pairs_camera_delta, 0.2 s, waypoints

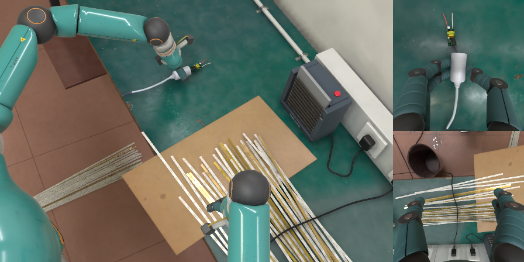R 77 224 1039, -7 51 86, -49 -76 42, 126, tips 0 -75 146, 12 74 147, -12 74 147. L -49 -181 1471, 24 35 91, 49 76 -42, 24, tips 0 20 145, 12 -21 146, -12 -21 146. Camera 1215, 7 -51 -86

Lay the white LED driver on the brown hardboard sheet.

R: position x=+0 y=+0 z=+0 | L: position x=+2 y=-10 z=-46 rotation rx=-0.4 ry=+3.3 rz=+5.6 grip=-15 thumb thumb_x=+0 thumb_y=-12 thumb_z=-4 index index_x=+0 index_y=+10 index_z=-3 middle middle_x=+0 middle_y=+10 middle_z=-3
